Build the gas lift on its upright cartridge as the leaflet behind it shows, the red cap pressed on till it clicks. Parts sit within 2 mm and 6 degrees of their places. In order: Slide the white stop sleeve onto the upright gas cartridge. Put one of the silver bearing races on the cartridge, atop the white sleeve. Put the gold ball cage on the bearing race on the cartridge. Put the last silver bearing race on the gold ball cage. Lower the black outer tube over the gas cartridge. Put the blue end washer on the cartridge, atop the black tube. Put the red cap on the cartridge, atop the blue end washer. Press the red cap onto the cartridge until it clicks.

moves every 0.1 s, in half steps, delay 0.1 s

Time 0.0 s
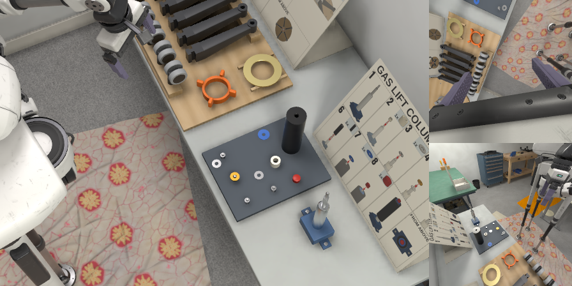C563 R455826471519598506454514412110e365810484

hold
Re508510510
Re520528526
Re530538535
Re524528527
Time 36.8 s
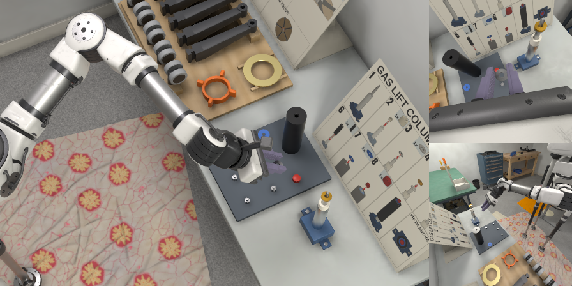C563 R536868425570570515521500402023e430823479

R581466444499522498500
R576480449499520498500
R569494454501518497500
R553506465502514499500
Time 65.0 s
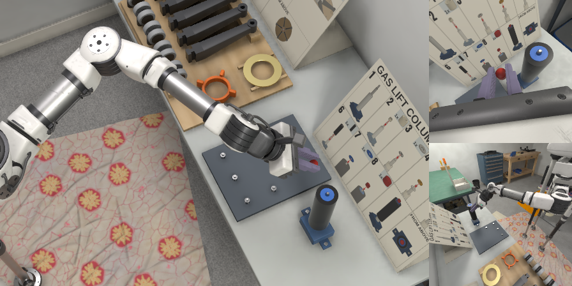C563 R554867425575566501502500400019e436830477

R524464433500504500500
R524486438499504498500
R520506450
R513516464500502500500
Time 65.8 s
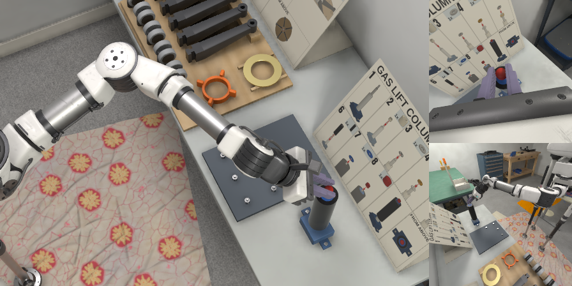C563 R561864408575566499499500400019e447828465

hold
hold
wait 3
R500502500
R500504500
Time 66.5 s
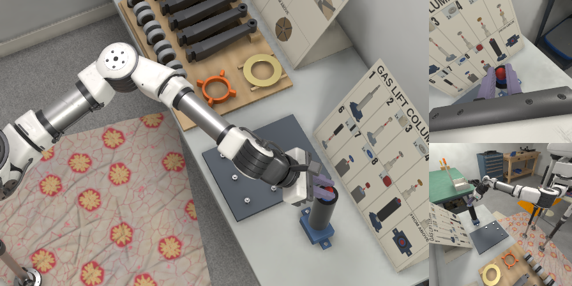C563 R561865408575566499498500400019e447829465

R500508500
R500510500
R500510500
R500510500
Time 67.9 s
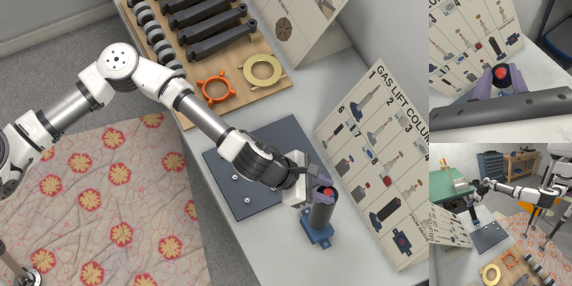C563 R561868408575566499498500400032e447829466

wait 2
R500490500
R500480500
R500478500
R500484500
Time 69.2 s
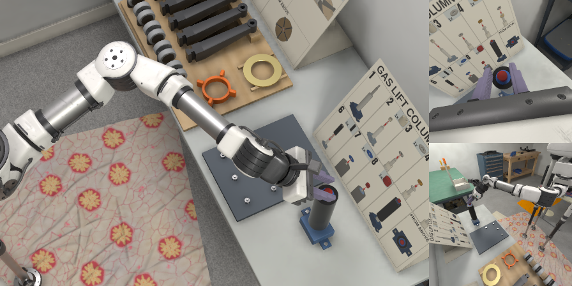C563 R561863408575566499498500400032e446827465

hold
hold
hold
hold
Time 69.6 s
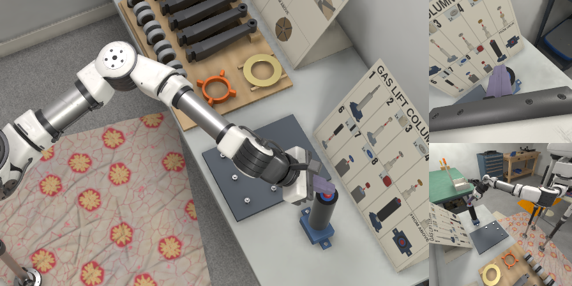C563 R561863408575566499498500400000e446827465

R500502500
R501508502
R501512502
R500510500
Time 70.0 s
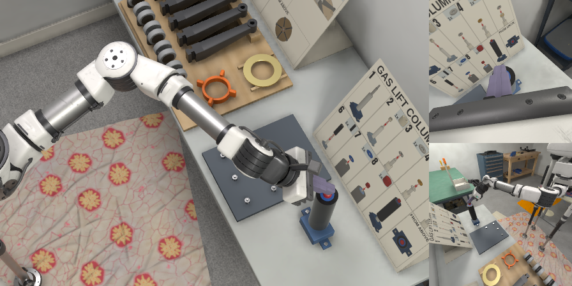C563 R561864408575566499498500400000e446828465

hold
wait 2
R501512502
R501518502
R501524502
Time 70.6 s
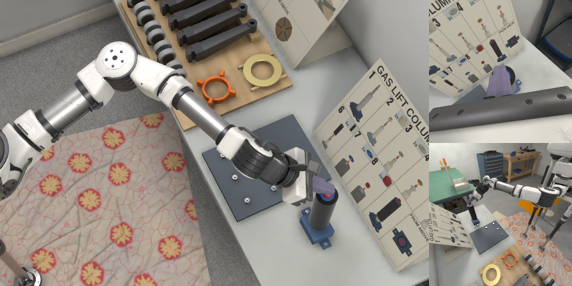C563 R561864408576565499498500400000e446828465

R503528501
R503534501
R503536503
R503536503
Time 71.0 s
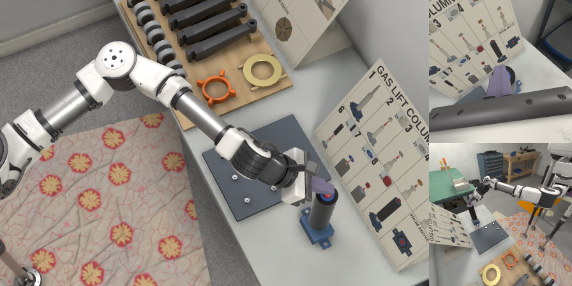C563 R561865408577564499498500400000e446829466

hold
hold
R503526501
R503516501
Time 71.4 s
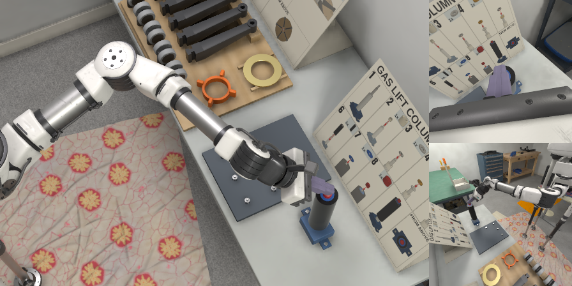C563 R561865408577564499498500400000e446829466

R503504501
R502494499500500506532
R499492498
hold
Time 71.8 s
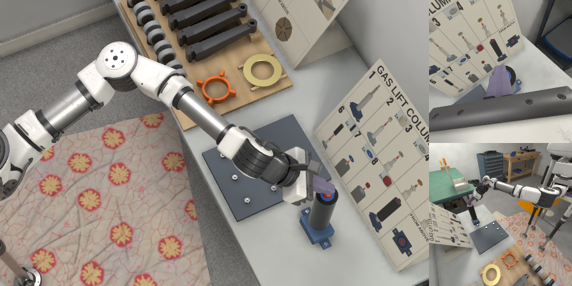C563 R561864408575566499498500400000e446828465

hold
hold
hold
hold
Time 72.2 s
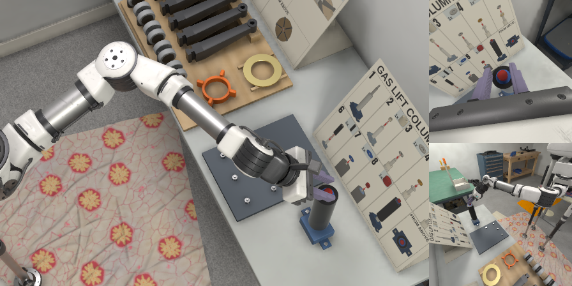C563 R561864408575567499498500400032e446828465

R500510500
R500518500
R500520500
R500516500
hold
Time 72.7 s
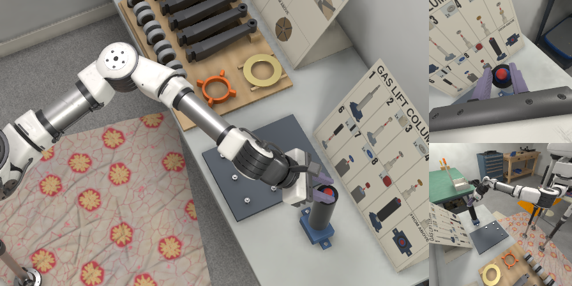C563 R561866408575567499498500400032e447829465

R500504500
hold
R500502500500500500468
hold
R500500500
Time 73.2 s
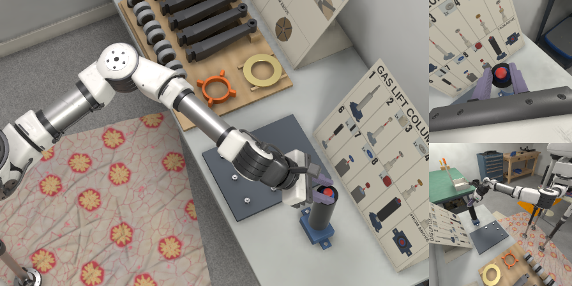C563 R561868408575566499498500400032e447830466

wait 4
R500496500
hold
hold
R500496500499500498526
hold
hold
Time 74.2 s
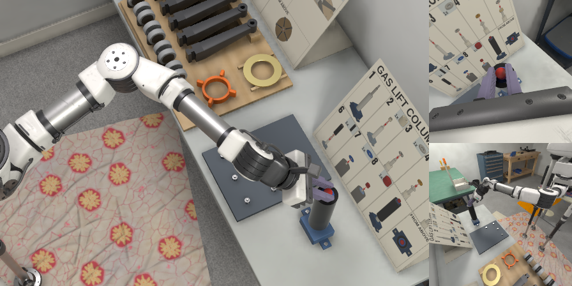C563 R561868408575567499498500400019e447830466

hold
hold
R500502500
R494494500
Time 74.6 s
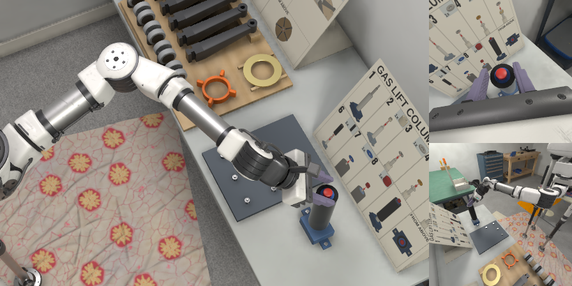C563 R561867408575566499498500400045e447829466

R480480500
R463464500
R451450501
R444444502
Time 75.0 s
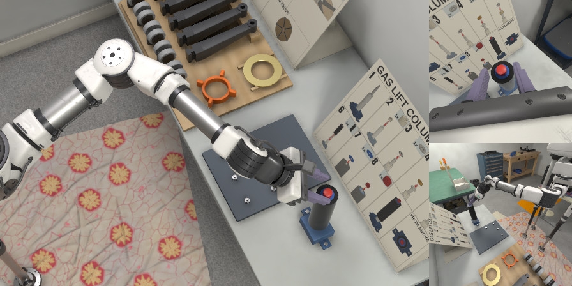C563 R557863408575566499498500400045e444827468

R444444500
R450450499
R461462499
R476478499e488494507
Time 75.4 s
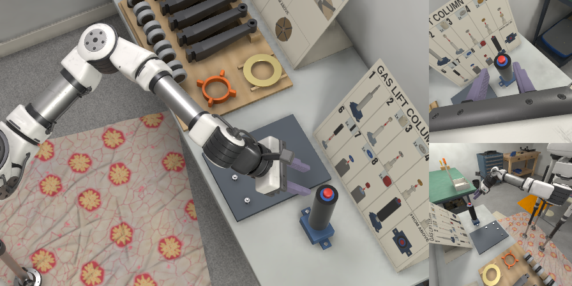C563 R545851408575566499498500400045e437820472

R491490499e497504503
hold
hold
hold
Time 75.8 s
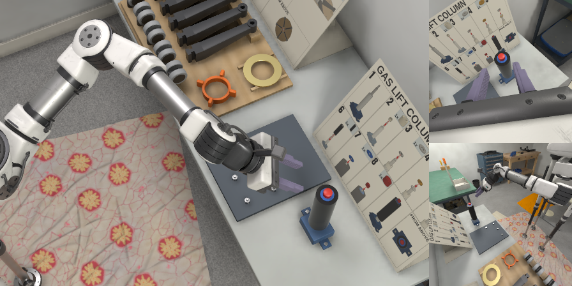C563 R542848408575566499498500400045e435819473

hold
hold
hold
hold
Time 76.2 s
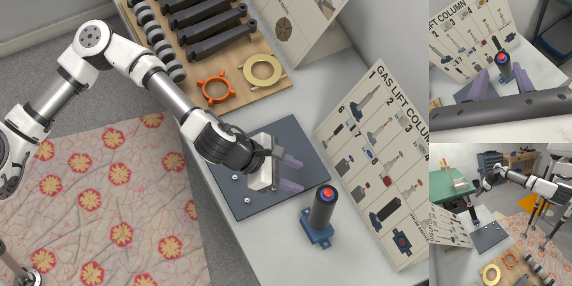C563 R542848408575566499498500400045e435819473

hold
hold
hold
hold
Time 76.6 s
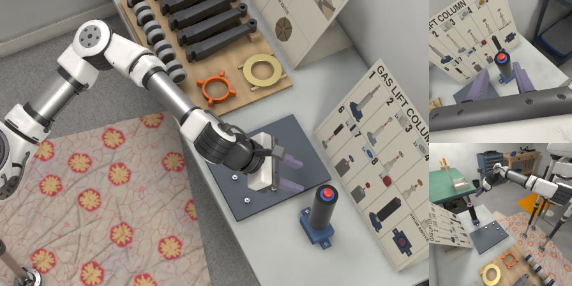C563 R542848408575566499498500400045e435819473

done
